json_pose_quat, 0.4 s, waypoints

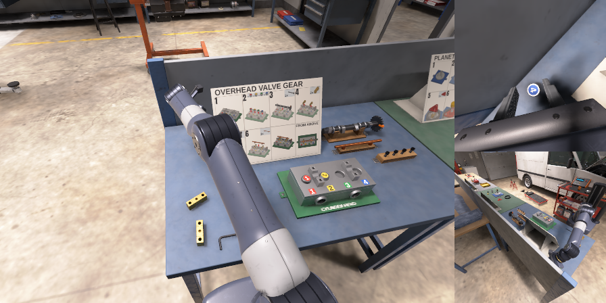R 817 107 64, 49 -29 -82, -53 -84 -1, 48. Base. Head -11 46. Camera 21 138 666, 68 -14 -72, -20 -98 0
{"arm": {"position": [0.817, 0.107, 0.064], "rotation": [0.076, 0.916, -0.268, 0.289], "gripper": 0.048}, "base": [0.000, 0.000, 0.000], "head": [-0.200, 0.801]}

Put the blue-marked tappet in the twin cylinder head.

{"arm": {"position": [0.818, 0.106, 0.031]}}
